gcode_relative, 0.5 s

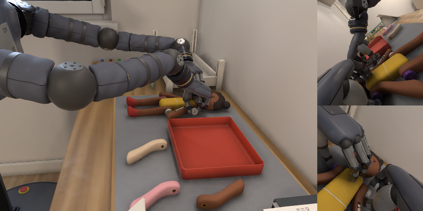R 692 32 810, 0 12 -99, 95 31 4, 8, tips 16 28 124, 16 59 125, 7 44 67, -10 40 60, -21 40 54. L 675 116 820, 10 -39 -91, -13 91 -40, 56, tips 15 -12 124, 21 -83 125, 4 -83 125, -12 -82 122, -27 -85 109. Base. Camera 551 -733 1217, 2 89 -46, 100 -1 2

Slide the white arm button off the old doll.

T1 G91 G1 X-1.2 Y-17.7 Z2.2 A0.0 B-0.4 C0.0 S0.0
T1 M100 (thumb) -0.2 1.8 -2.1
T1 M100 (index) 0.0 -1.8 -2.4
T1 M100 (middle) 0.1 1.2 -3.5
T1 M100 (ring) 0.2 0.9 -2.5
T1 M100 (little) -0.6 1.3 -2.2
T2 G91 G1 X-0.3 Y6.0 Z-11.1 A0.0 B0.0 C0.0 S43.7
T2 M100 (index) 0.9 2.9 -0.2
T2 M100 (middle) -0.8 2.3 0.5
T2 M100 (ring) -0.9 0.9 -0.3
M100 (base) 0.1 0.0 0.0
